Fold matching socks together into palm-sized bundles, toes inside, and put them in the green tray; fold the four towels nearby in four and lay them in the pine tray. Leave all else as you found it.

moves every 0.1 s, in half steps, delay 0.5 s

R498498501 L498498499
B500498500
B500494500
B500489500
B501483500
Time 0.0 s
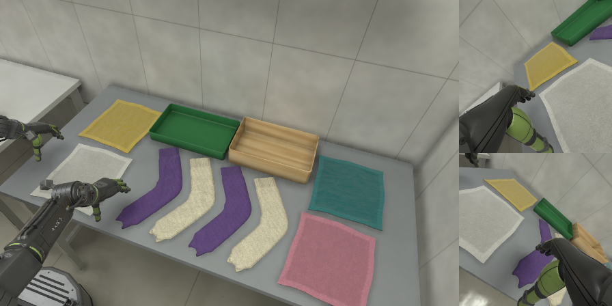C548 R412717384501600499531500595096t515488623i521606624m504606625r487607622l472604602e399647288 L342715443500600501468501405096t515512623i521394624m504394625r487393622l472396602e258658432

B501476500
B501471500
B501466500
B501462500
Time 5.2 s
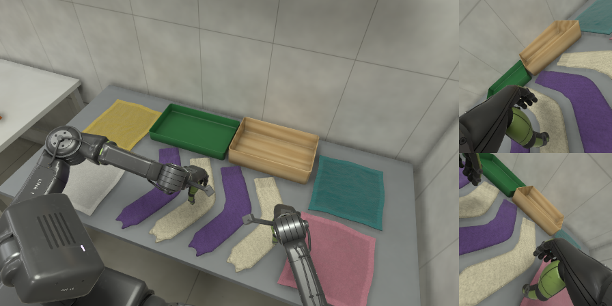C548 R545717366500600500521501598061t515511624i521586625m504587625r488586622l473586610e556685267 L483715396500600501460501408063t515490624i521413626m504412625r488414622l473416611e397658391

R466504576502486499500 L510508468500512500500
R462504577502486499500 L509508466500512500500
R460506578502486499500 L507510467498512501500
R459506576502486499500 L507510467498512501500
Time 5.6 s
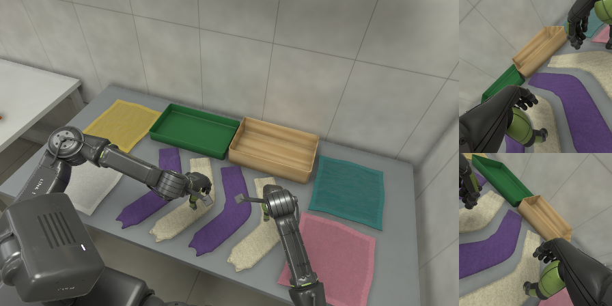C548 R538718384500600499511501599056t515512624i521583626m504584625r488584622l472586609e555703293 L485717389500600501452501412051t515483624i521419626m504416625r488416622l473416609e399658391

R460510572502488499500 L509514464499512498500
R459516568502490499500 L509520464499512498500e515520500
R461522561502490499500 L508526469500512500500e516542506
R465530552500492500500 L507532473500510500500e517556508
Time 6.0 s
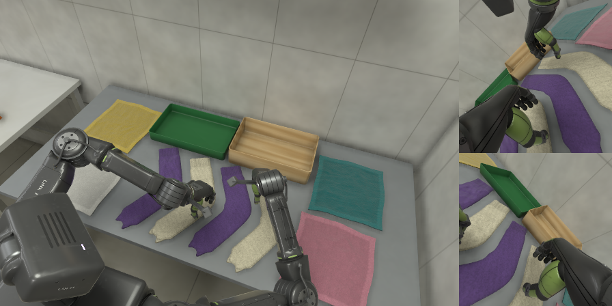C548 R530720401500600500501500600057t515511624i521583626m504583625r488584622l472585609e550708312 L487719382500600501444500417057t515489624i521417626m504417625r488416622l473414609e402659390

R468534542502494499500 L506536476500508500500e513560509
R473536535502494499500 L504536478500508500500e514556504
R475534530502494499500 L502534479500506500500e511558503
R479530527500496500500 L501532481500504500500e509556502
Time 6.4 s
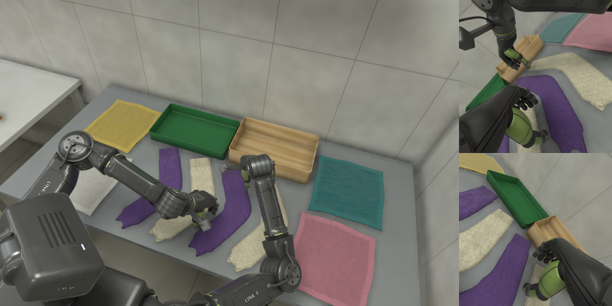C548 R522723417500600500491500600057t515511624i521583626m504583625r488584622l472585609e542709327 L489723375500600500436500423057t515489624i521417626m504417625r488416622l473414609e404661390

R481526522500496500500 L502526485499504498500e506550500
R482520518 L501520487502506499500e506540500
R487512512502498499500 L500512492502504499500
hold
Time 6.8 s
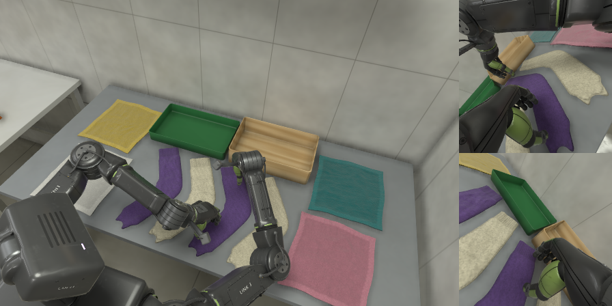C548 R516731427500600500486500599057t515511624i521583626m504583625r488584622l472585609e536711334 L491731370500600500431500427057t515489624i521417626m504417625r488416622l473414609e407673391

L498500499
hold
L498498499
hold
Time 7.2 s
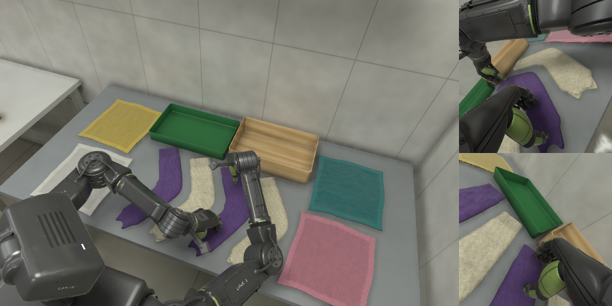C548 R512737431500600500483500599057t515511624i521583626m504583625r488584622l472585609e532712337 L492737367500600500429500430057t515489624i521417626m504417625r488416622l473414609e409684391

hold
R497494497 L496496499
hold
L498496499
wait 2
Re504492501
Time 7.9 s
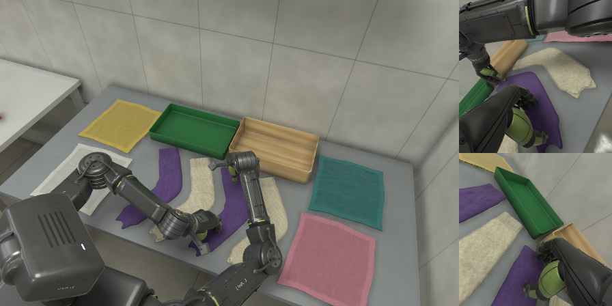C548 R512738432500600500483500599057t515511624i521583626m504583625r488584622l472585609e531713338 L492738367500600500429500430057t515489624i521417626m504417625r488416622l473414609e409685391

R496498499e514476498
Re523462493
Re523460493
Re521458494
Re519454495
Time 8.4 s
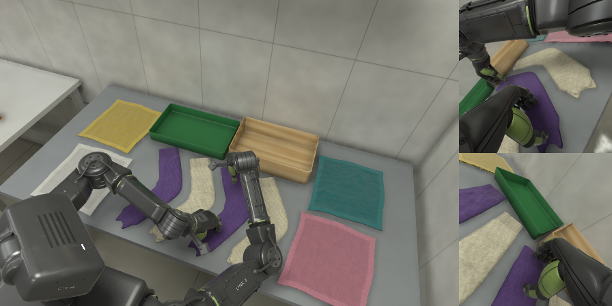C548 R512737431500600500483500599057t515511624i521583626m504583625r488584622l472585609e532713338 L492737367500600500429500430057t515489624i521417626m504417625r488416622l473414609e409684391

Re516452498
R498498499499500502500e512458497
Re510454497
R498498499e508454498
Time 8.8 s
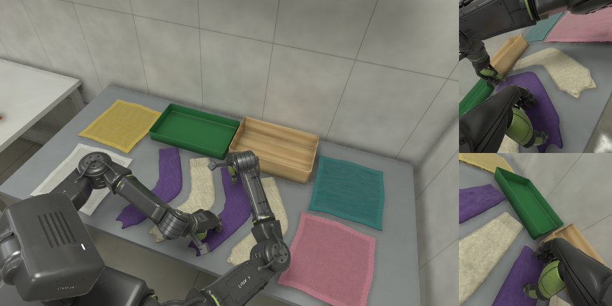C548 R511737432501600500483500599057t515511624i521583626m504583625r488584622l472585609e536706336 L492737367500600500429500430057t515489624i521417626m504417625r488416622l473414609e409684391

Re503456503
R497498497e502456501
Re500456500 Le502500499
hold
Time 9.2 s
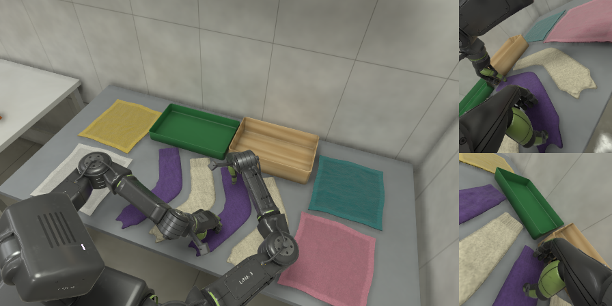C548 R511737432500600500483500599057t515511624i521583626m504583625r488584622l472585609e539696336 L492737367500600500429500430057t515489624i521417626m504417625r488416622l473414609e409684391

L498498499
hold
hold
R498506499 L498504499e498516501
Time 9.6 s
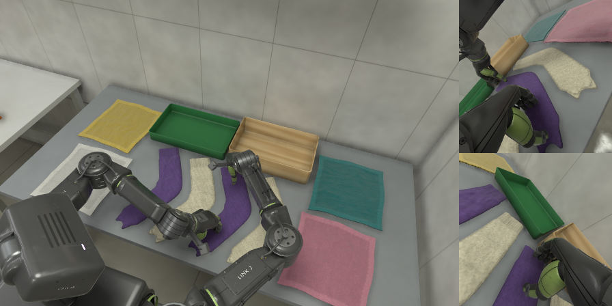C548 R511737431500600500483500599057t515511624i521583626m504583625r488584622l472585609e541686335 L492737367500600500429500430057t515489624i521417626m504417625r488416622l473414609e409684391

R498516499 L498512499e498526501
R498520499 L498516499e496530501
R498518499 L498514499e501526498
R498512499 L498508499e501518498
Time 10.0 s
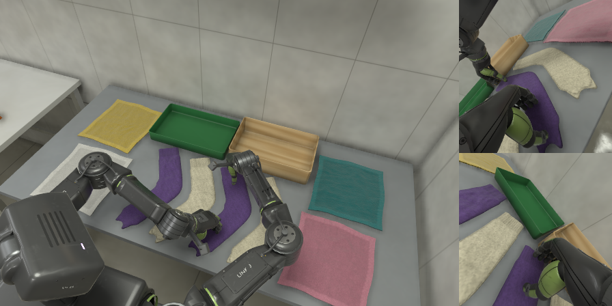C548 R511737431500600500483500599057t515511624i521583626m504583625r488584622l472585609e541683335 L492737367500600500429500430057t515489624i521417626m504417625r488416622l473414609e409684391

R498510499 L498506499e498506501
L498502499e500502500
hold
hold
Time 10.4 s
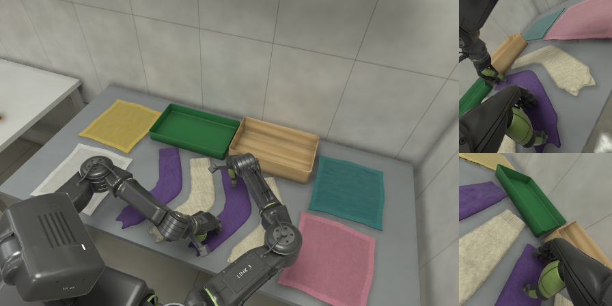C548 R511741431500600500483500599057t515511624i521583626m504583625r488584622l472585609e540685335 L492740367500600500429500430057t515489624i521417626m504417625r488416622l473414609e409689391

hold
R499500498 L498502499
R499504498 L498504499
Re499496502 L498504499
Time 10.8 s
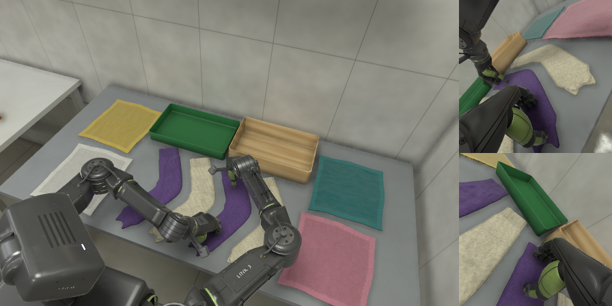C548 R511743431500600500483500599057t515511624i521583626m504583625r488584622l472585609e540686336 L492742367500600500429500429057t515489624i521417626m504417625r488416622l473414609e409691391

hold
hold
hold
hold
Rt500505500i500495500m500495500r500495500l500493500 Lt500495500i500505500m500505500r500505500l500506500
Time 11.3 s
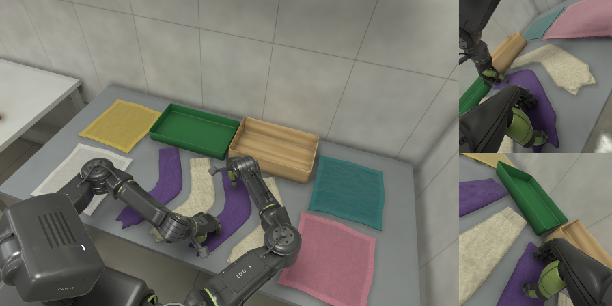C548 R511744431500600500483500598057t515511624i521583626m504583625r488584622l472585609e540686336 L492742367500600501429501429057t515489624i521417626m504417625r488416622l473414609e409691391

L498502499
Rm500495500r500495500l500493500 Lt500495500r500505500l500506500
Rt500504500i500495500m500495500r500495500l500493500 Lt500496500i500505500m500505500r500505500l500506500
Rt500504500i500495500m500495500r500495500l500493500 Lt500496500i500505500m500505500r500505500l500506500
Rt500504500i500495500m500495500r500495500l500494500 Lt500496500i500505500r500505500l500506500
Rt500504500i500494500m500495500r500495500l500494500 Lt500496500i500505500m500505500r500505500l500506500
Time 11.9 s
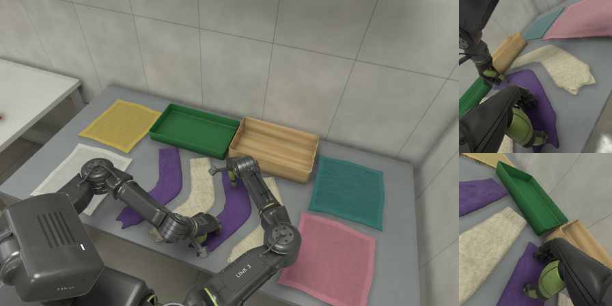C548 R511743431500600500483500598056t515512624i521582626m504583625r488583622l472584609e540685336 L492742367501600501429501429056t515489624i521418626m504418625r488417622l473416609e409691391

Rt500505500i500494500m500495500r500495500l500495500 Lt500496500i500506500m500505500r500505500l500505500
Ri500494500m500495500r500495500l500495500 Lt500496500i500506500r500505500l500505500
Rt500505500i500494500m500495500r500495500l500495500 Lt500496500i500506500m500505500r500505500l500505500
Rt500506500i500494500m500495500r500494500l500495500 Lt500496500i500506500m500505500r500505500l500505500
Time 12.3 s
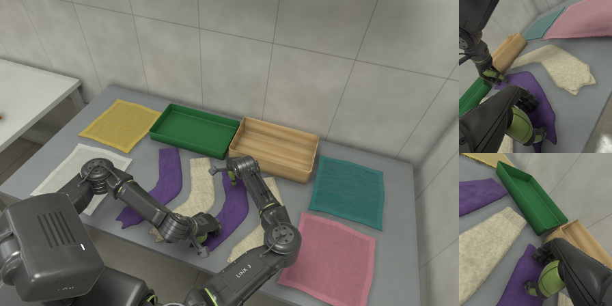C548 R512743431500600500483500598045t515516624i521576626m504576625r488576622l472574609e540685336 L492742367501600501429501429045t515483624i521423626m504424625r488424622l473424609e409691391

Rt500506500i500494500m500495500r500494500l501495500 Lt500495500i500506500m500505500r500505500l500505500
Rt500507500i500494500m500495500r500494500l501496500 Lt500495500i500507500m500505500r500505500l500505500
Rt499507499i500494499m500495500r500494500l500496500 Lt500495500i500507499m500505500r500505500l500505500
Rt499508499i500494499m500495500r500494500l500496500 Lt500495500i500508499m500505500r500505500l500505500
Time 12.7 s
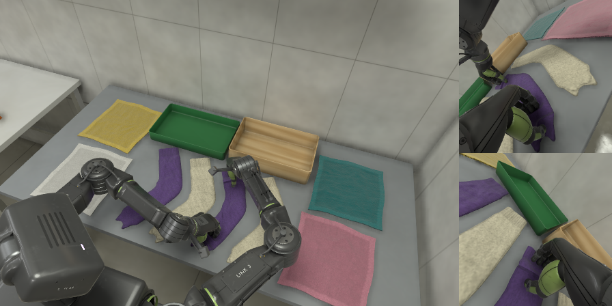C548 R512743431500600500483500599035t515519625i521569626m504570625r488570622l472567609e540685336 L492742367501600501429501429036t515479624i521428626m504429625r488430622l472431609e409691391

Rt499508499i500494500m500495500r500494500l500496500 Lt499495500i500508499m500505500r500505500l500505500
Rm500495500r500494500l500496500 Lt499495500m500505500r500505500l500505500
Rt500507500i500496500m500495500r500494500l500496500 Lt500495500i500506500m500505500r500505500l500505500
Rt500507500i500494500m500495500r500494500l500496500 Lt500494500i500507500m500505500r500506500l500505500
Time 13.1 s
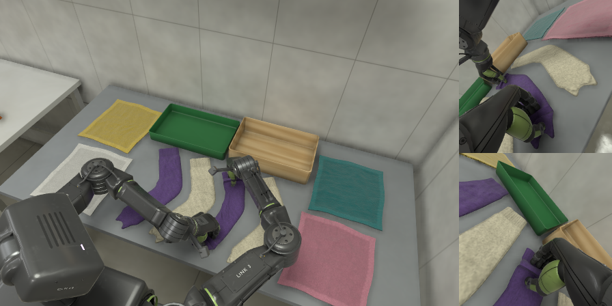C548 R512743431500600500483500599025t516523625i521562626m504564625r488563622l473561609e540685336 L492742367501600501429501429025t515474625i521433626m504434625r488436622l472437609e409691391

Rt500507500m500495500r500494500l500496500 Lt500494500i500507500m500505500r500506500l500505500
Rt500509499i500494499m500495500r500495499l500495500 Lt500494500i500502499m500505500r500506500l501505500
Rt500504499i500495498m500495500 Lt500494500m500506500r500506500
Rm500495500 Lt500493499m500506499
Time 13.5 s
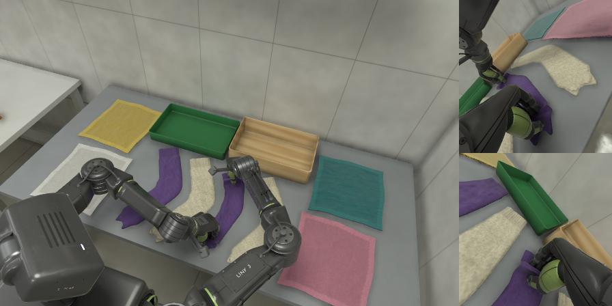C548 R512743431500600500483500599013t515528625i521555626m504558625r488556622l472557609e540685336 L492742367501600501429501429014t515468625i521439626m504440625r488442622l472443609e409691391

Rt500513497i499495499m500498499 Lt500492499m500507499
Rt502526491i499490496m500496497 Lt500492499m500502499
Rt503537484i498483492m501494495 Lt501490497i500506498m500504498r500499499l500499500
Rt504539482i498481491m501492495 Lt503477491i500513496m501508496
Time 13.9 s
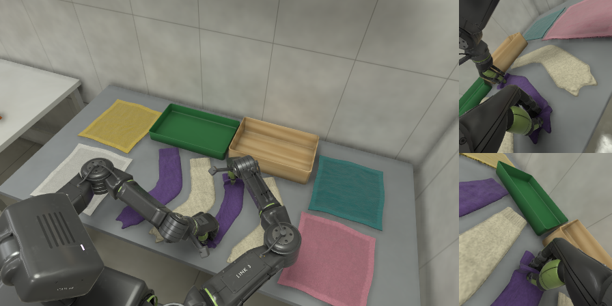C548 R511743431500600500483500599005t515531626i521550625m504552625r487549622l472552609e540685336 L492742367501600501429501429004t515463625i521442627m504445626r488449622l472449609e409691391

Lt505466482i499519492m501512494
Lt505464481i499520492
Li499519492r500501500
Lm502512494
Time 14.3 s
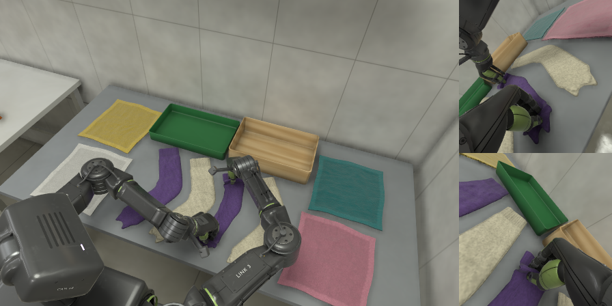C548 R511743431500600500483500599001t516533625i521549625m504549625r487547621l472549609e540685336 L492741367500600501429501429001t514460626i521441626m504448627r488453622l473451609e409691391

Ll500501500
R498500501
hold
hold
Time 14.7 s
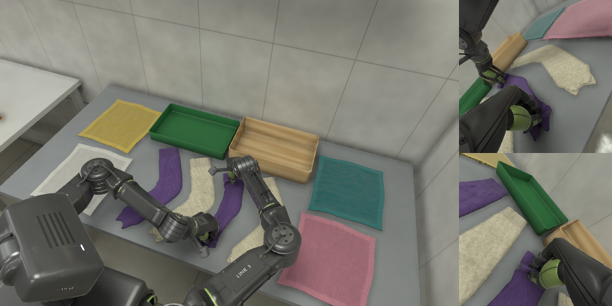C548 R511743431500600500483500599000t515534625i520549625m505549625r487547621l472549609e540685336 L492742367500600501429501429000t515458625i520443626m503447626r488452621l473450609e409691391

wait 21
R502490493 L504494501
R504478484 L512482507
R504466478i498480490 L518470513
R499456475 L515458516
R496444480 L508448514
R490440488 L499440513
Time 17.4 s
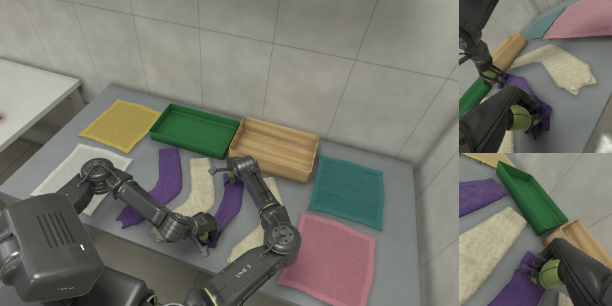C548 R511743431500600500483500599000t515534625i520549625m505549625r487547621l472549609e540685336 L492742368500600501429501429000t516457625i522443626m504448626r488453621l473451609e409691391

R482440497 L487440512
R473442506 L474442512e476450509
R462446511e481470522 L462448513e464452512
R456456513e478472525 L454456513e462466511
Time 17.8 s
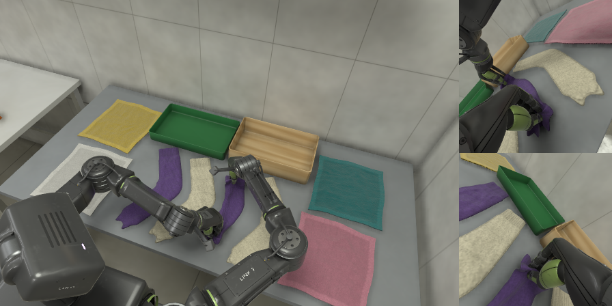C548 R513737427500600500483500599000t516535625i521550625m505549625r487547621l472549609e543682332 L495736370500600500429500430000t516457625i522443626m504448626r488453621l473451609e410687391

R449466517 L448466515
R443476518 L445474518
R441480519 L441480519
R441484519 L440486517
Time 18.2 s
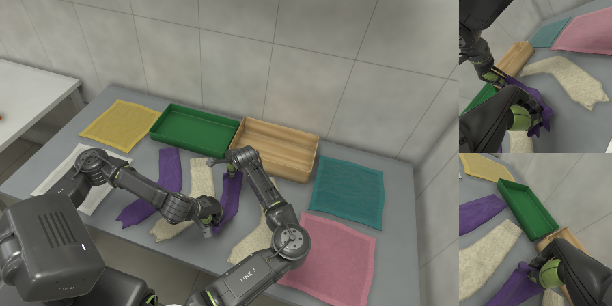C548 R509725427500600500483500599000t516535625i522550626m505549625r487547621l472549609e543677332 L493724373500600500429500430000t516457625i522443626m504448626r488453621l473451609e407679392

R441488519 L441490519
R441492519 L443492518
R447494517e463486529 L446494515
R452494514e467488524 L452494514
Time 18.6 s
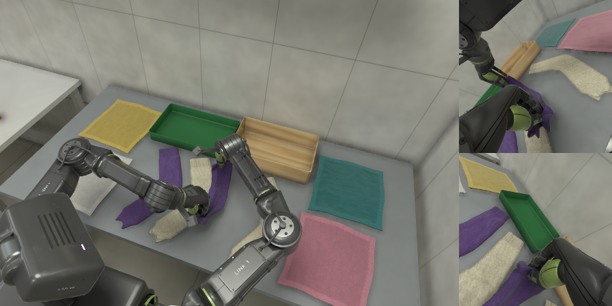C548 R499717430500600500483500599000t516535625i522550626m505549625r487547621l472549609e537672338 L483716377500600501429501430000t516457625i522443626m504448626r488453621l473451609e397673395

R458494512 L458496512
R463498510 L463498510
R479498506 L479498506
hold
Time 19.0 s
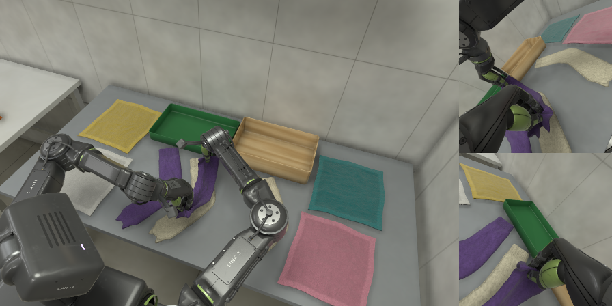C548 R486715435500600500483500599000t516535625i522550626m505549625r487547621l472549609e530671345 L470714381500600501429501430000t516457625i522443626m504448626r488453621l473451609e383673398

hold
hold
hold
hold
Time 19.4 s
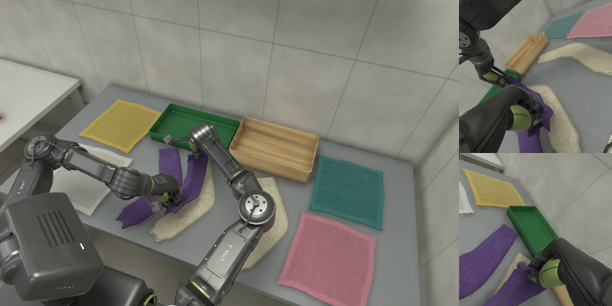C548 R477715438500600500483500599000t516535625i522550626m505549625r487547621l472549609e523669349 L461713384500600501429501430000t516457625i522443626m504448626r488453621l473451609e373673398

hold
hold
hold
R485500504506500500500 L484502502
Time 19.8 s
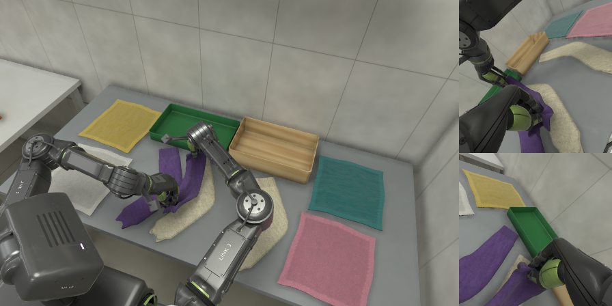C548 R476715438500600500483500599000t516535625i522550626m505549625r487547621l472549609e523669350 L460713384500600501429500430000t516457625i522443626m504448626r488453621l473451609e372673398

R468504513511500501500 L467506509
R459508516513500502500 L460510512
R459510518515500502500 L462510511
R461514517518500503500 L463512510
R465514514516500504500 L465516510
R466516514513500502500e484510511 L465518510
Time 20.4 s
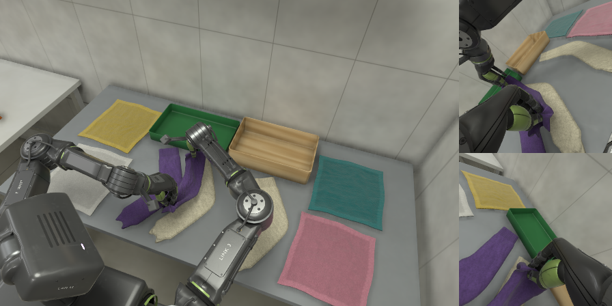C548 R474715440499600503483497598000t516535625i522550626m505549625r487547621l472549609e523669350 L458714385500600501429500430000t516457625i522443626m504448626r488453621l473451609e371674398

R465520514511500501500e477510515 L467520509498500501500
R467522516509500502500e477518515 L470522511
R469526515e473518516 L474524510
R473528514502500501500 L477524508
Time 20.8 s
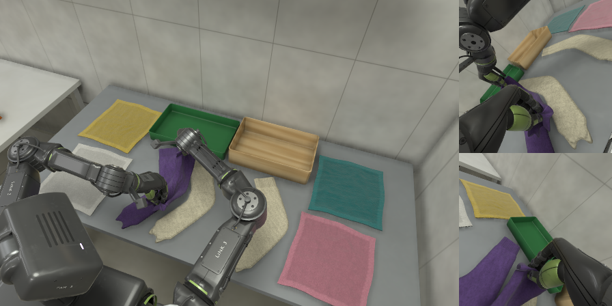C548 R465718444497599515483485597000t516535625i522550626m505549625r487547621l472549609e520672353 L449717388500600501429501430000t516457625i522443626m504448626r488453621l473451609e361676398

R474530512502500501500 L477526508
R476532511504500501500 L477532508
R477534508502500499500 L476532509
R481534505491502498500 L474534505
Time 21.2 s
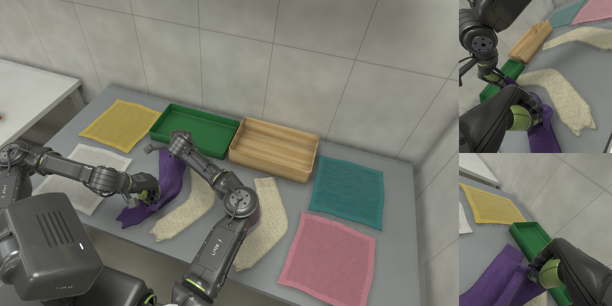C548 R458723448496598522483478596000t516535625i522550626m505549625r487547621l472549609e515675355 L442722391500600500429500429000t516457625i522443626m504448626r488453621l473451609e352680396

R482534501480502495500 L476534503
R482532495476500496500 L478534502
R485528490478500496500 L482530501
R490524488482500497500 L485524500
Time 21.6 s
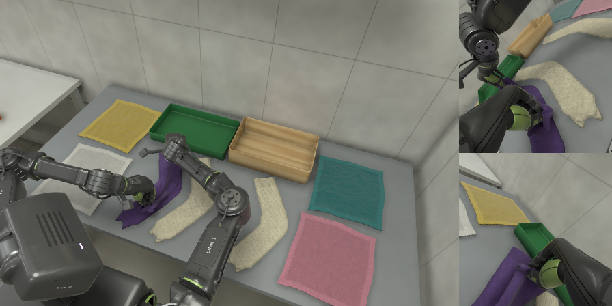C548 R452730451496597523483476596000t516535625i522550626m505549625r487547621l472549609e510679359 L437729393500600500429500430000t516457625i522443626m504448626r488453621l473451609e346684394

R492518488487500498500 L489520499
R498508492491500498500 L496510499
R499500496
L501498498
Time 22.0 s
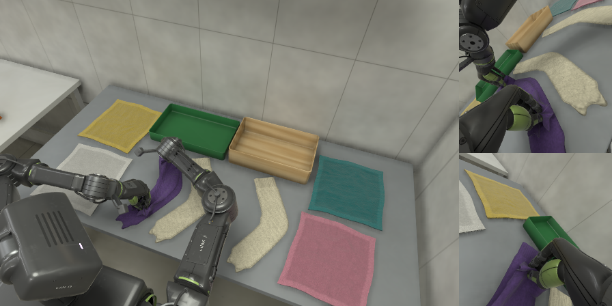C548 R448738451498600509483491598000t516535625i522550626m505549625r487547621l472549609e501682362 L432736395500600500429500430000t516457625i522443626m504448626r488453621l473451609e339688391

hold
R501498498
hold
R503498497 L503498497
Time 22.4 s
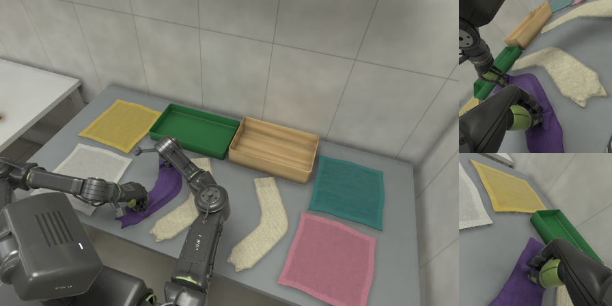C548 R446742449500600500483500599000t516535625i522550626m505549625r487547621l472549609e496684363 L430740395500600500429500430000t516457625i522443626m504448626r488453621l473451609e336691389

R505498496
hold
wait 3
R501502498 L501504498
R501506498 L501506498
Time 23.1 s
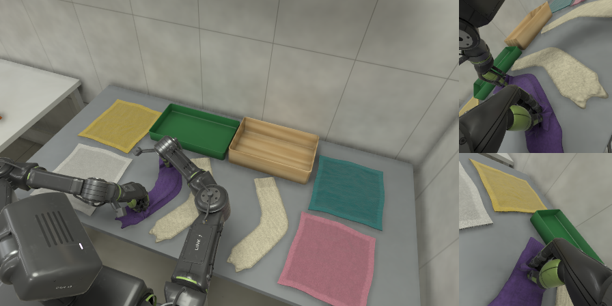C548 R447742449500600500483500599000t516535625i522550626m505549625r487547621l472549609e497684363 L430740395500600500429500430000t516457625i522443626m504448626r488453621l473451609e337691389

R501506498 L501504498
L501502498
hold
hold
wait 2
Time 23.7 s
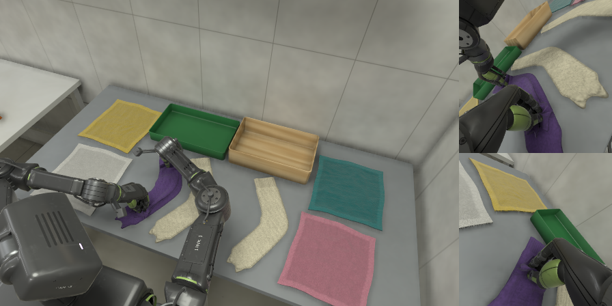C548 R447742449500600500483500599000t516535625i522550626m505549625r488547621l472549609e497685363 L430741395500600500429500430000t516457625i522443626m504448626r488453621l473451609e337691389

hold
R500500500i497480491 L499500496t503467482i497518492r500499501l500499500
R501500502t502523490i498492496m499502499r499509502l498508502e496514499 L498500494t501481490i498508496m500501497r499491502l497492502
R501500502t500498498i500516502m499518501r499521502l498522503e494520502 L496502493t499509499i500489500m500485500r499480502l497480503
R499500504t499478500i500528501m499528501r499530502l499531501 L496502493t500527501i501478500m501475500r499471501l500468500
R499500504t499471500i500531499m500525501r500528500 L496498493t499535501m501477500r500472499
R501500504t499470499i500527497m500520499r501516498 L496498495t500530500i500477499m501481500r501482498l502485498
R501500504t500480497i499520496m500518498r501508498l502508498 L498500494t500520498i500484498m501481498l501492499
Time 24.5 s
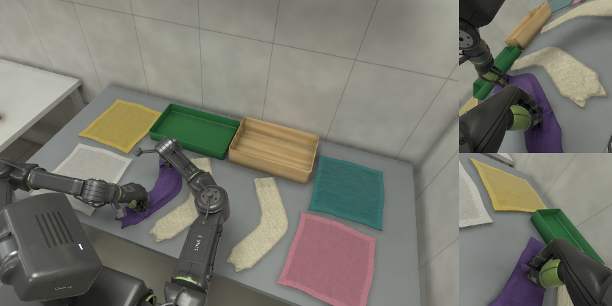C548 R447743449500600500483500599000t516535625i521549625m505549625r487547621l472549609e496685363 L430741395500600500429500430000t516457625i520442626m504448626r487452622l473451609e337691389

R499498502t500487497i500513497m500515498 L498500494t500506499i501488498m500484498l501496499
R499498502t500493499m500509500 L496500493t500499500m500488499r500499500
R501498502t501508502i500493502m500497501r500496500l501496500 L496498493t500496501i500499500m500495500
R501498502t501525501i500482502m500489501 L496498495t500496501i500502501m500499501
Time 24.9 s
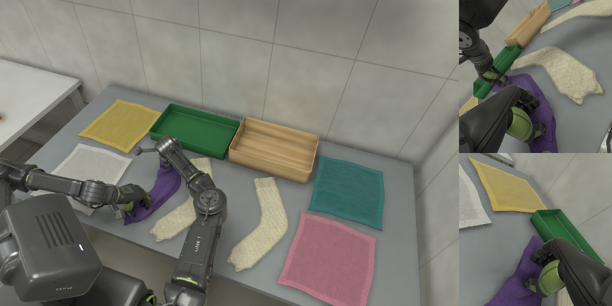C548 R446743450500600500483500599045t515516625i521576626m504576625r486579623l470580611e495688363 L429741394500600500429500429043t515482625i521423626m504425625r486422623l472420610e336692389

R501498504t502538497i500475501m500485500 L498498494i500504501m500502501
R499498504t502533494i500480498m500488499 L498498492i500505501m499505501
R499498504t501520495i500485498m500488499r500492500l500493500 L496498493i500506501m499506501
Rt500504499i500492499m500490500r500488500l500488500 L496498493i500506501m499506501
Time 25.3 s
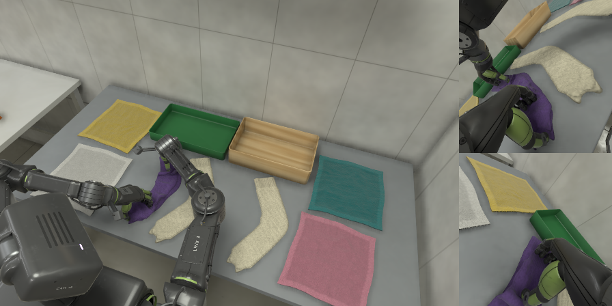C548 R446743452500600500483500599075t515501622i521592622m504591624r487583622l472585609e494688364 L428741393500600500429500430069t515492624i521408624m505408623r487417621l473415609e335692388

R501498502t499495503i500497501r500487500l500488500 L498500492i500505501m500506501
R501498504t499492503r500491500l500491500 L498500494i500505501m500505501
R501498504i500500501m500497501r500493500l500493500 L496500495500500500500i500504500m500505500
R499498504t499495501r500495500l500495500 L496500493
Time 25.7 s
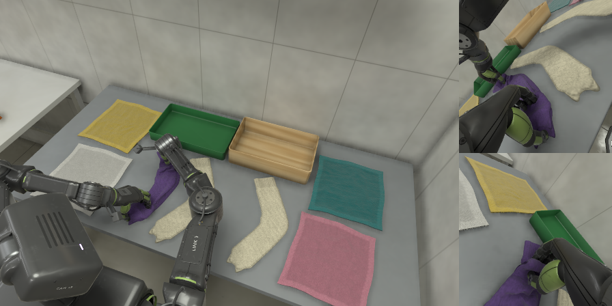C548 R446743453500600500483500599019t517537620i521567623m504575624r487579622l473580609e492688364 L427741392500600500429500429063t515489625i521412625m504410624r487417622l473415609e334692388

Rt499497501i500501501 L496500493m501503500
R500498500t499497501r500498500l500498500
Rr500498500l500498500
Rm500499500
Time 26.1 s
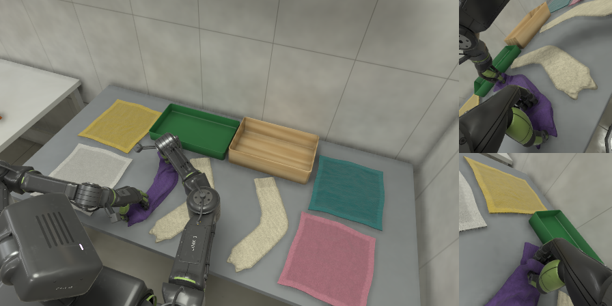C548 R446743454500600500483500599017t516533623i521562624m504567624r487565622l473567610e490688364 L427741391500600500429500430058t515489625i521417626m504416626r487417622l473415609e333692387

Rr500498500 Li500500499
Rl500499500 Lm500501500
R501496498 Li500499500
R501486498t500497501i500504501m500503501r500505500l500504500
